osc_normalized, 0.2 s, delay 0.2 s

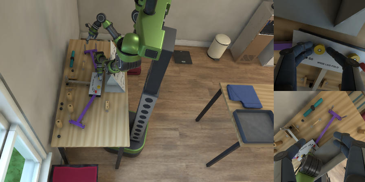R 482 -287 1163, 25 -11 -96, -34 -94 2, 71, tips 0 -45 146, 12 44 147, -12 43 147. L 353 -139 864, 1 -2 -100, -40 92 -2, 34, tips 0 26 145, 12 -25 147, -12 -25 146. Base. Camera -8 1052 2446, 0 -59 -81, -97 -20 15

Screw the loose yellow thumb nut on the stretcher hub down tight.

[0.000, 0.000, 0.000, 0.000, 0.000, 0.000, -0.14, 0.000, 0.000, 0.000, 0.000, 0.000, 0.000, 0.000, 0.000, 0.000, -0.001, -0.002, 0.001, 0.005, 0.003, 0.679, 0.43, 0.000, -0.007, -0.002, 0.000, 0.000, 0.000, 0.000, 0.000, 0.000, 0.000, 0.000, 0.000]
